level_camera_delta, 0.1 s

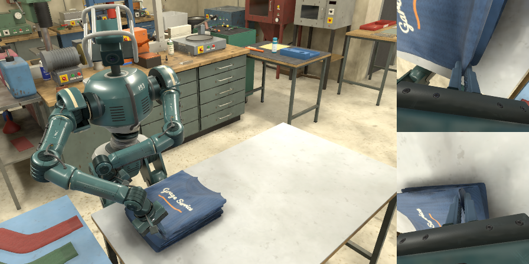R -168 843 808, 28 94 20, -73 34 -59, 8. L -328 843 1003, 27 94 20, -73 33 -59, 7. Base. Camera 1724, -2 48 88, 100 4 0

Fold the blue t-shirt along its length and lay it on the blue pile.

R498511497500500501499 L499506499500500500499 B500500500
